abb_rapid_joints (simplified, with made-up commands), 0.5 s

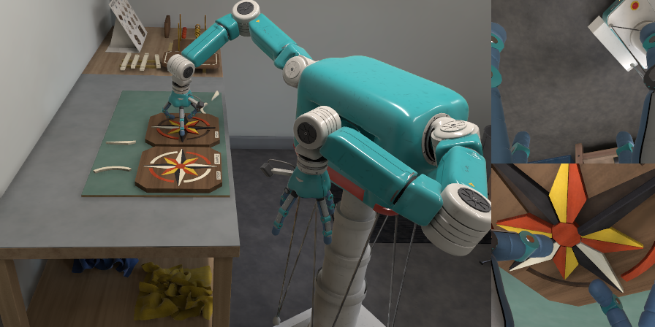R joints 28 112 -52 109 91 -69 38, 288 -616 66, -10 -23 -97, 92 -40 0, 45, tips 0 -29 112, 96 0 109, 0 29 112, -96 0 108. L joints 77 57 -50 113 -82 106 -16, 405 206 199, 0 0 -100, 0 -100 0, 126, tips 0 73 123, 73 0 123, 0 -73 123, -73 0 123. Torso joints 446. Base. Camera 972 802 793, -49 -71 -50, -84 54 5
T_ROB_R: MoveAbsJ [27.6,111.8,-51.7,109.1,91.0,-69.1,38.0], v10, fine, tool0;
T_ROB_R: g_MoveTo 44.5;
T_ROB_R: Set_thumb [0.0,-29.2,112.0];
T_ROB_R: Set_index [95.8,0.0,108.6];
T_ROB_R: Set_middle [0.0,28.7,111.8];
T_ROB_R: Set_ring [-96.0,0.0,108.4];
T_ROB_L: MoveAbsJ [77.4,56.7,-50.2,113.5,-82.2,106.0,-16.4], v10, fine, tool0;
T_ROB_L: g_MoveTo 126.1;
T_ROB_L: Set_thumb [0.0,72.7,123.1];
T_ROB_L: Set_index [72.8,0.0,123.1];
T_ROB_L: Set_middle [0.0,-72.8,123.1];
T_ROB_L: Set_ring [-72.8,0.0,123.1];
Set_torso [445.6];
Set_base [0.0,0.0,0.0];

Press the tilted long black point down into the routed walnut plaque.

T_ROB_R: MoveAbsJ [28.9,108.2,-48.8,111.9,74.0,-88.2,46.0], v100, fine, tool0;
T_ROB_R: g_MoveTo 26.6;
T_ROB_R: Set_thumb [0.0,-21.0,111.3];
T_ROB_R: Set_index [95.4,0.0,109.1];
T_ROB_R: Set_middle [0.0,18.9,110.1];
T_ROB_R: Set_ring [-95.7,0.0,108.8];
Set_base [0.3,0.0,0.0];
